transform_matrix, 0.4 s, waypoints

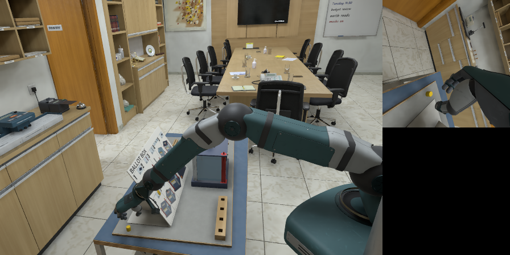R 592 493 112, 38 -15 -91, 29 95 -3, 33, tips 15 23 125, 21 71 126, 4 71 125. Base. Camera -197 587 807, 83 -39 -41, -44 -90 -4
matrix: -0.877 0.295 0.378 0.592 0.256 0.955 -0.150 0.493 -0.406 -0.035 -0.913 0.112; gripper: 0.033; thumb: 0.015 0.023 0.125; index: 0.021 0.071 0.126; middle: 0.004 0.071 0.125
base: 0.000 0.000 0.000

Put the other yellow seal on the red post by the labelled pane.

matrix: -0.873 0.301 0.383 0.619 0.266 0.953 -0.143 0.510 -0.408 -0.023 -0.913 0.077; thumb: 0.015 0.024 0.124; middle: 0.005 0.071 0.126
